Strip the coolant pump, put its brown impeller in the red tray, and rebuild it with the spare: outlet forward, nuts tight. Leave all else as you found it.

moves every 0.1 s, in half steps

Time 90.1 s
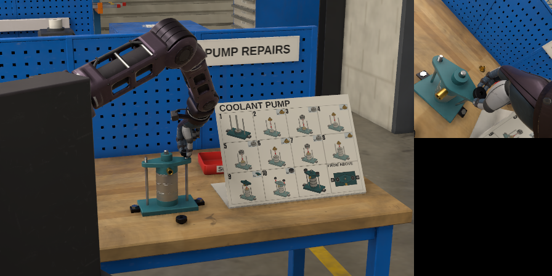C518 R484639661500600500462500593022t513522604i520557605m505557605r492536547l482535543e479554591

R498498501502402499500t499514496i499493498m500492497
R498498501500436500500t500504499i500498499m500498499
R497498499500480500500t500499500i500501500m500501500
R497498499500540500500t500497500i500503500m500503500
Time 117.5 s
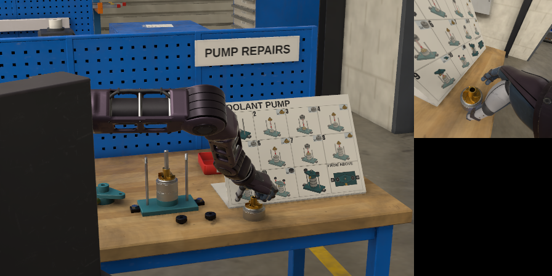C518 R529662635487587548597500526070t513497605i520581605m505580605r492534553l482532548e496583557

R424454506l500500501
R408460515r500500502l500500501
R403462517e498474508
R403464517
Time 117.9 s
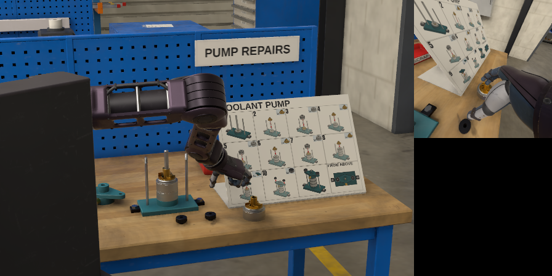C518 R509652638487587548597500526069t512498605i520581605m505580605r492534555l482532550e496577555

R401462518
R401462518
R401462518
R402466520
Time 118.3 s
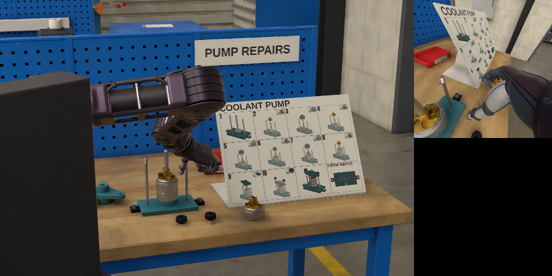C518 R492645641487587549597500526069t512498605i520581605m505580605r492534555l482532550e495574560

R407470520
R418486525
R436510529
R459526529
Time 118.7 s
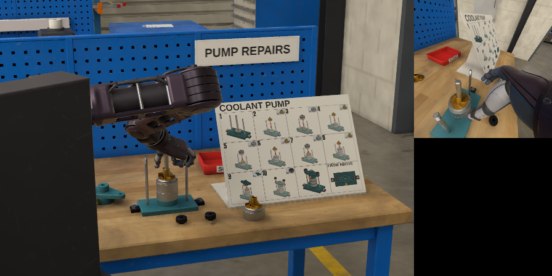C518 R476643647487587548597500526069t512498605i520581605m505580605r492534555l482532550e494576570

R480528522
R490518512
R496508505
R496502502
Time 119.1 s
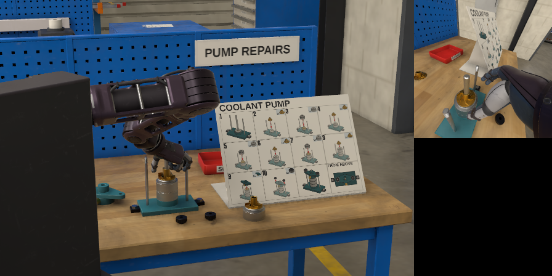C518 R473647650487587548597500526069t512498605i520581605m505580605r492534555l482532550e492578576

hold
R497500499
hold
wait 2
R496508505
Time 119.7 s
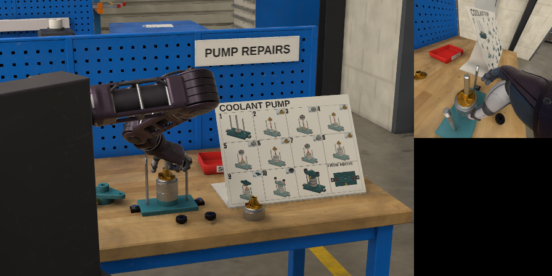C518 R473647650487587548597500526069t512498605i520581605m505580605r492534555l482532550e492578576

R494518510
R492532520
R493542524
R490542524
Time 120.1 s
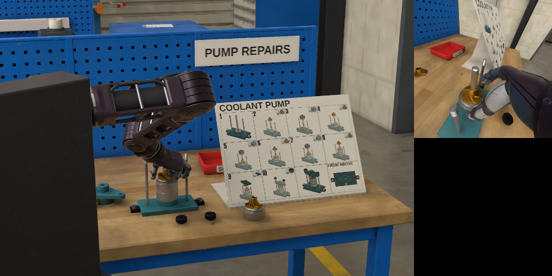C518 R472655654487587548597500526069t512498605i520581605m505580605r492534555l482532550e490580582

R491536518t500504500i500494500m500495500
R493526513
R494518510t500504500i500494500m500495500
R497508506t500504500i500494500m500495500
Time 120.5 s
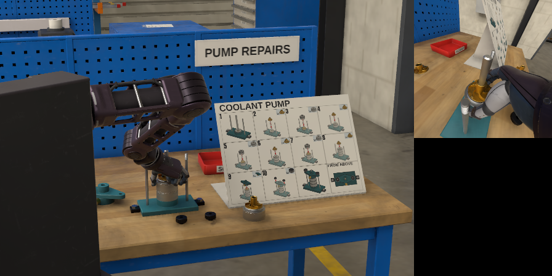C518 R471660657487586548597500526059t513503605i520574605m505575605r492534555l482532550e488583587

R498504501i500494500m501495500
Rt500501500i500494500m501495500
R497500499t500499500i499500500m500495500
Rt500508500i499496500m500497499
Rt501519499i499492500m500494499r500500498l500500498
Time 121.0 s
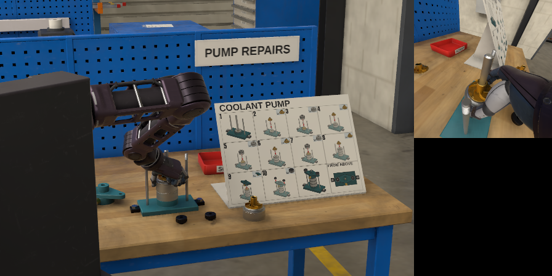C518 R471660657487587548597500526055t513503605i520571605m505571605r492534555l482532550e487583588

Rt501527497i499488499m500490498l501500498
Ri499488499r500500498
Rt502526497i499486499m499487498r500500498l501501498
Rr500500498
Rr500500498l500500498
R497494499r500500498l500500498
